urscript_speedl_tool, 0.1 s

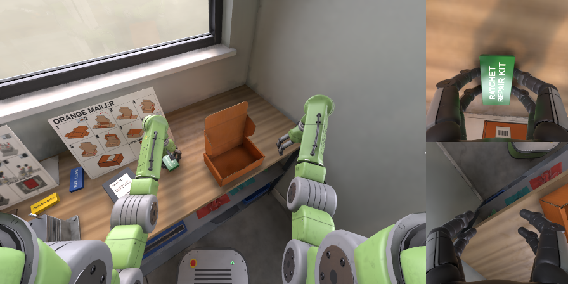R 359 618 434, 0 100 0, -100 0 1, 80, tips 18 -48 147, 18 48 147, -18 48 146, -18 -49 147. L -215 697 426, 0 100 0, -80 0 -60, 50, tips 19 32 146, 18 -33 146, -18 -33 147, -18 32 146. Base. Head 0 52. Camera 1561, 0 79 62, 100 0 0

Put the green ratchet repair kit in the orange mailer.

speedl(in_tool([0.000, 0.000, 0.000, 0.00, 0.00, 0.00]), a=5) # right
rq_move(93) # right
set_thumb([0.000, 0.000, 0.000]) # right
set_index([0.000, 0.000, 0.000]) # right
set_middle([0.000, 0.000, 0.000]) # right
set_ring([0.000, 0.000, 0.000]) # right
speedl(in_tool([0.008, 0.000, -0.235, 0.00, 0.00, 0.00]), a=5) # left
rq_move(185) # left
set_thumb([0.000, 0.000, 0.000]) # left
set_index([0.000, 0.000, 0.000]) # left
set_middle([0.000, 0.000, 0.000]) # left
set_ring([0.000, 0.000, 0.000]) # left
set_base([0.000, 0.000, 0.00])
set_head([0.00, 0.00])
